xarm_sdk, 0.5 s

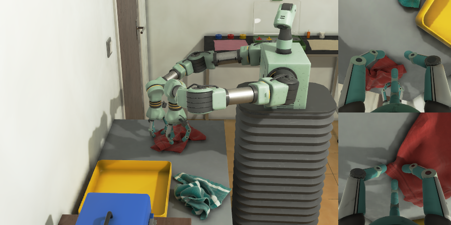R 597 -86 817, 0 0 -100, -61 79 0, 39, tips 0 -29 145, 24 14 145, -23 13 145. L 480 140 918, 0 0 -100, 51 86 0, 51, tips 0 33 146, 29 -17 147, -29 -17 147. Base. Camera 326 1822 1891, 10 -89 -45, -100 -9 -2
right.set_servo_cartesian([597.3, -85.7, 816.8, -179.9, -0.2, -142.3])
right.set_gripper_position(235)
right.move_thumb(0.0, -28.9, 145.5)
right.move_index(23.6, 13.9, 145.1)
right.move_middle(-23.2, 13.2, 145.0)
left.set_servo_cartesian([479.6, 139.9, 917.6, -179.8, 0.0, 149.4])
left.set_gripper_position(304)
left.move_thumb(0.0, 33.1, 146.4)
left.move_index(29.2, -16.7, 146.7)
left.move_middle(-29.0, -16.6, 146.7)
base.move(0.0, 0.0, 0.0)

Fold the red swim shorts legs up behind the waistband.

right.set_servo_cartesian([596.8, -85.8, 815.8, -179.9, -0.1, -142.3])
right.set_gripper_position(206)
right.move_thumb(0.0, -25.9, 145.4)
right.move_index(21.8, 12.2, 145.0)
right.move_middle(-21.0, 12.3, 145.6)
left.set_servo_cartesian([479.7, 139.9, 917.5, -179.8, 0.0, 149.4])
left.set_gripper_position(302)
left.move_index(29.2, -17.1, 146.8)
left.move_middle(-28.9, -16.6, 146.7)
base.move(0.1, 0.2, 0.0)
